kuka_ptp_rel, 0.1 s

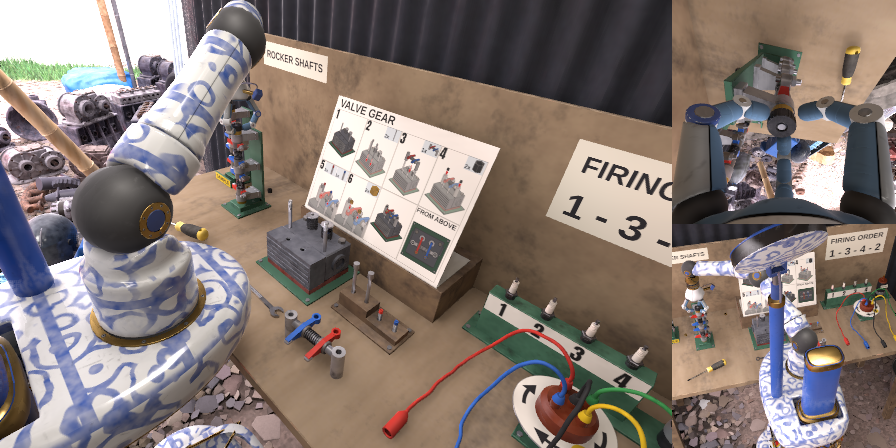R joints -22 56 54 60 -42 82 -95, 467 426 248, 0 0 -100, -95 31 0, 36, tips 0 -26 132, 22 13 132, -22 13 132. Torso joints 587. Base. Camera -39 -470 609, 61 58 -54, 72 -69 7

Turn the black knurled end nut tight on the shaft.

PTP_REL {A1 0.71, A2 0.49, A3 1.71, A4 0.41, A5 -1.50, A6 0.28, A7 -12.20}
GRIP(35.7)
